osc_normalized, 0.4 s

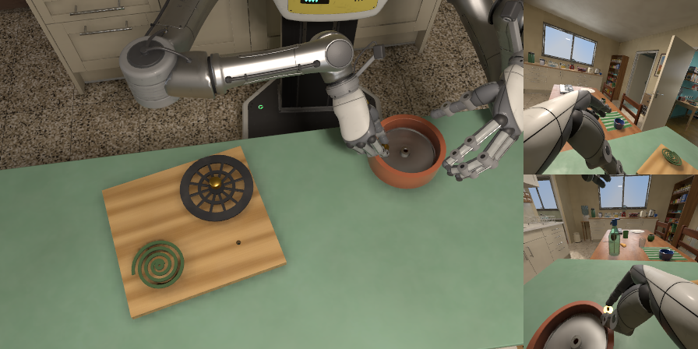R 516 74 117, 6 57 -82, 99 -10 1, 5, tips 16 35 134, 17 64 136, 7 49 69, -11 46 61. L 636 113 344, 12 -78 -61, -97 2 -23, 104, tips 9 10 133, 25 -112 135, 6 -113 135, -11 -113 131. Camera 1055 -160 1025, -47 -2 -88, 2 100 -3

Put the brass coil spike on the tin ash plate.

[-0.179, 0.345, -0.074, 0.003, 0.001, 0.213, 1.00, 0.000, 0.017, -0.006, 0.002, -0.020, -0.009, 0.000, 0.000, 0.000, 0.000, 0.000, 0.000, 0.000, 0.005, -0.001, 0.000, 0.000, 0.000, -1.00, 0.000, 0.000, 0.000, 0.000, 0.000, 0.000, 0.000, 0.000, 0.000, 0.000, 0.000, 0.000]
